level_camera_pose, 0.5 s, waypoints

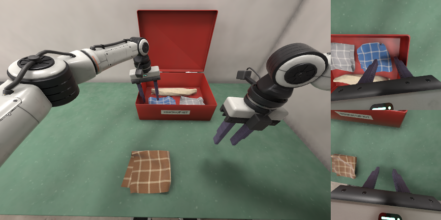R 202 349 199, -8 100 0, 100 8 -2, 49. L -78 403 479, 9 100 1, -99 9 -14, 61. Base. Head 0 46. Camera 1279, 0 72 70, 100 0 0
R550587300492600500600508498049 L480601370509600501401509486061 B500500500 E500500

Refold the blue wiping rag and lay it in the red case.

L481613371509600501402509483047 E500501
